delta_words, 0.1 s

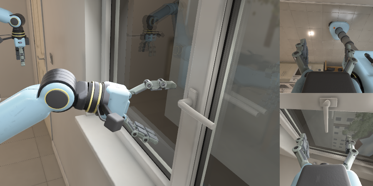R 75 258 488, 94 26 21, 24 -96 12, 104. L -628 455 1344, 0 100 0, 48 0 -88, 104. Camera 1800, 3 40 91, 100 -7 0

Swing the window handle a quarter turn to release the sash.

done
